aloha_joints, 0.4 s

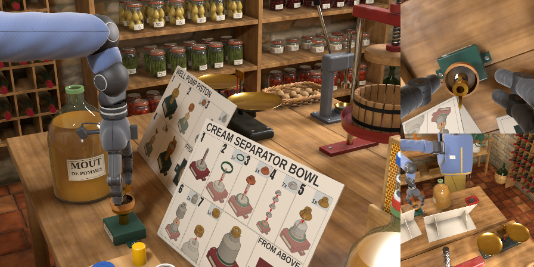R joints 127 55 -128 108 -78 17 56, 711 -440 123, 0 0 -100, 15 99 0, 72, tips 0 -48 176, 15 47 178, -15 46 178. Torso joints 518. Base. Camera 699 -1612 729, 16 91 -38, 98 -18 -2
[2.222, 0.962, -2.234, 1.876, -1.366, 0.303, 0.975, 0.47, 0.000, -0.048, 0.176, 0.015, 0.047, 0.178, -0.015, 0.046, 0.178, 0.518, 0.000, 0.000, 0.000]

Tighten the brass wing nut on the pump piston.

[2.235, 0.925, -2.215, 1.937, -1.355, 0.323, 1.071, 0.47, 0.000, -0.048, 0.176, 0.015, 0.047, 0.178, -0.015, 0.046, 0.178, 0.517, 0.000, 0.000, 0.000]
